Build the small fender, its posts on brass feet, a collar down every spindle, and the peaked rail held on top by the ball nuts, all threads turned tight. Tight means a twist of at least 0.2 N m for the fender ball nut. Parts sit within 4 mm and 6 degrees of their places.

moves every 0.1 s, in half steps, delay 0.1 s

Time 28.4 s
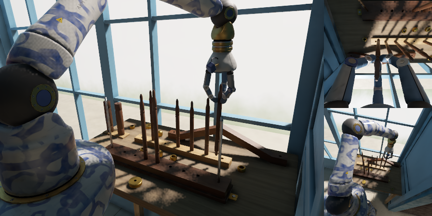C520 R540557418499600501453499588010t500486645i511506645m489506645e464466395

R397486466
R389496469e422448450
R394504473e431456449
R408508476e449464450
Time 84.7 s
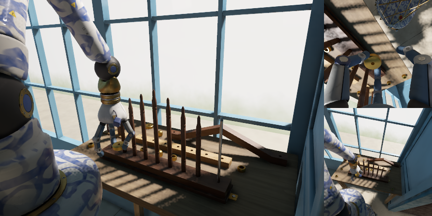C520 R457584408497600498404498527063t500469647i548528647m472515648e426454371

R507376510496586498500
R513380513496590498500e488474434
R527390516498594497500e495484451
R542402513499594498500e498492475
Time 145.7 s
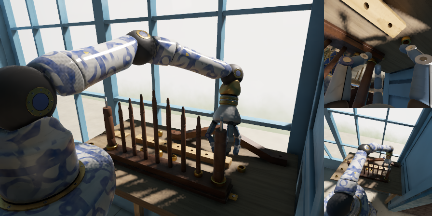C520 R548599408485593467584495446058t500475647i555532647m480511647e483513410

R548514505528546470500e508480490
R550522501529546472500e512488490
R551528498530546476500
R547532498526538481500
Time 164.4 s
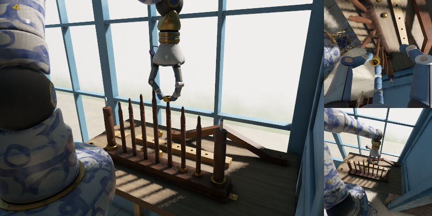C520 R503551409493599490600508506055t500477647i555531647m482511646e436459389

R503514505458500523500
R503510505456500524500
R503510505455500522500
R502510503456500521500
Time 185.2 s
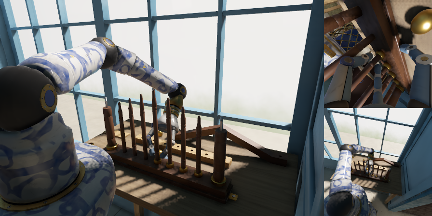C520 R492605415468568434593537493056t500477647i555532646m482510647e453518422

hold
Rt500498500m499501500
hold
hold
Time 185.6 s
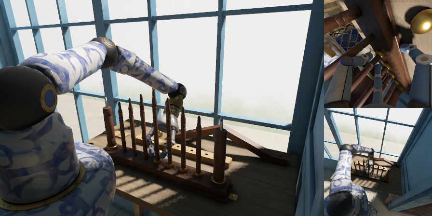C520 R492605415468568434593537493057t500476647i555532646m481511647e453518422

hold
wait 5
R505490508
R509480518
R508478523
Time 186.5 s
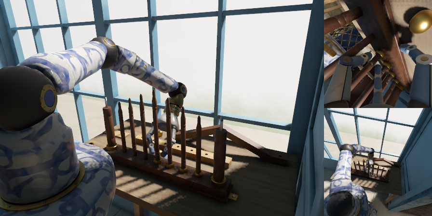C520 R493603417468568434593537493058t500475647i555532646m481511647e454518422

R505478526502500499500
R493476538506500498500
R478474555512498497500
R464474578523496495500e468472502
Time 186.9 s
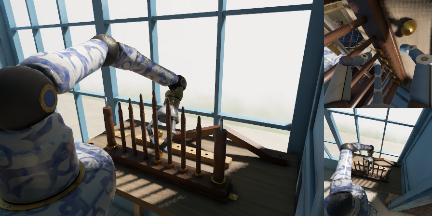C520 R492598426469571437593536495058t500475647i555532646m481511647e453515422

R458474596532494494500
R455482608537494491500
R454494613543494489500
R454508613546492487500
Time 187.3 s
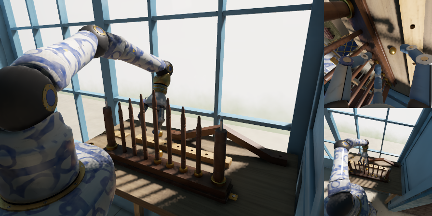C520 R482595449477587457595529508058t500475647i556532646m481511647e445508422

R455522610548490486500e448482498
R456532609549490483500e445492500
R456536609549490483500e447496499
R454534609546490482500
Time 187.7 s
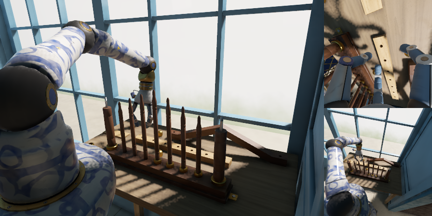C520 R473601473490599487597513522058t500475647i556532646m481511647e435506422

R451532608543492482500
R450528606538492485500
R451522601532492487500
R459516584524494489500
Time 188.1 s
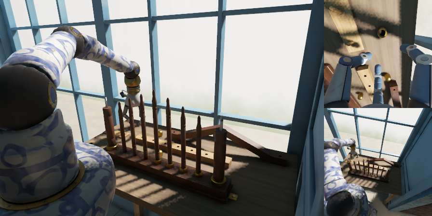C520 R462607497501599513596495529058t500475647i556532646m481511647e428511422

R467512564516498495500
R481508541
R493508519504500500500
R499508506
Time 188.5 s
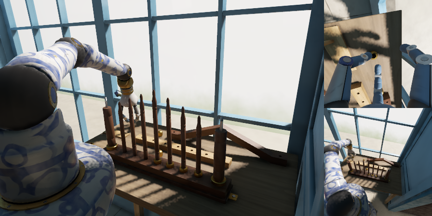C520 R458609506503598520595491529058t500475647i556532646m481511647e428518423

R499506503
R501504502
hold
hold
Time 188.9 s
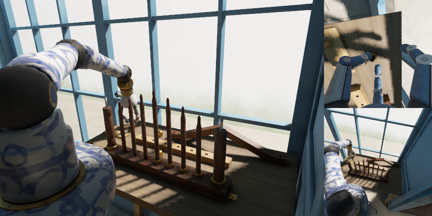C520 R457610507503598520595491529058t500475647i556532646m481511647e428518423

hold
hold
R502510499t500494500i494497501m493504500
R502520499i489494501
R502526499i489494500
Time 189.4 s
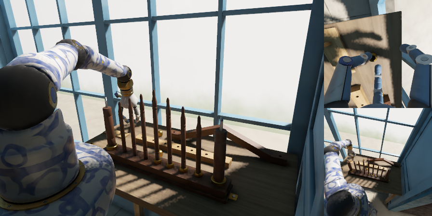C520 R458611507503598521595491529060t500472647i553530647m478513647e428520423

R499526498i490495500
R499520498i490494500
R500512500i490494500
R500506500i490494500
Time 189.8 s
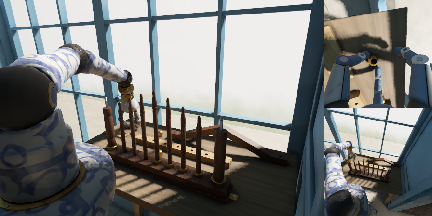C520 R458616507503598520595491529055t500469647i540523647m474515647e429522424

Ri489494500
Rt500503499i497499499m503498499
Rt500509497i491495497m511493496
Rt500499500i496498500m499500500
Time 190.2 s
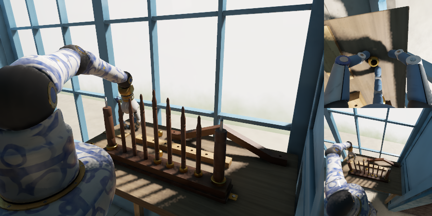C520 R458617507503598520595491529046t500471646i530518646m475514646e429523424

hold
hold
Rt500506501i516509501m506497501
Ri520511502
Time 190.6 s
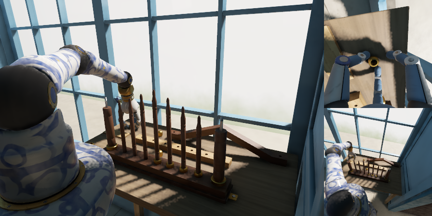C520 R458617507503598521595491529045t500470647i527516647m474514647e429523424

Rt500506500i519511501
Ri517510499
Rt500502499m503498499
Rt500503499m503497498
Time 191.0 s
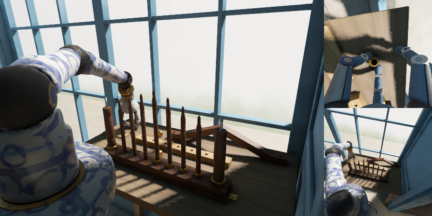C520 R458617507503598521595491529054t500476647i550529648m481512647e429523424

Rt500504498m504496497
Rt500505498
Rm504495497
Rt500505499
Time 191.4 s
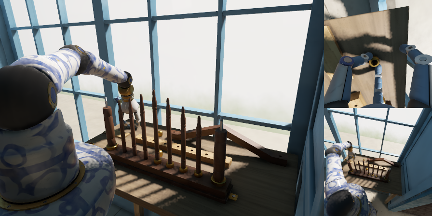C520 R458617507503598521595491529056t500477646i555532647m482511646e429523424

hold
hold
R500490500
R502480499e491490497
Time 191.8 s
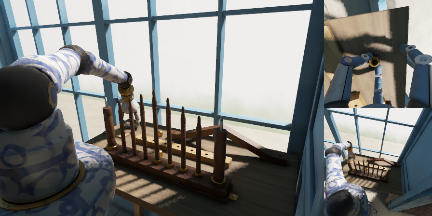C520 R458616507503598520595491529055t500478647i555532647m482511646e429522424

R501476494
R503474486
R508464468
R512452449
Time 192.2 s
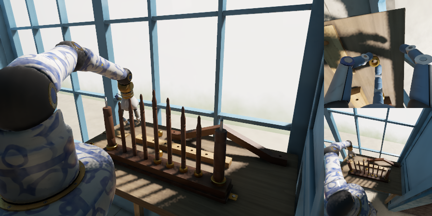C520 R458611505503598521595491529055t500478647i555532647m482511646e426515422

R518434431
R524422420497500499500
R528416415496504500500e482406461
R530412414492508503500e487414458
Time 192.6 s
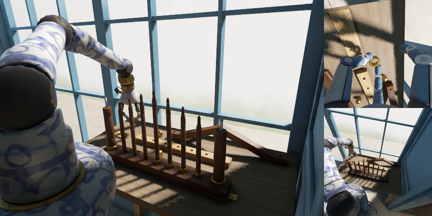C520 R462597490503598521595490529055t500478647i555532647m482511646e421494415

R533410414489510502500e493420457
R534412416489510502500e497428454
R534412416489512502500e498434453
R536412415489512502500e502438451
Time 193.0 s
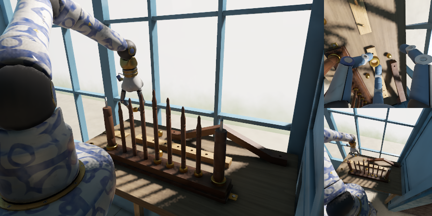C520 R469578471503599516597494523055t500478647i555532647m482511646e420477405

R535414413491512504500e503442450
R533418412491514504500
R532422406489514502500
R530426402489512502500
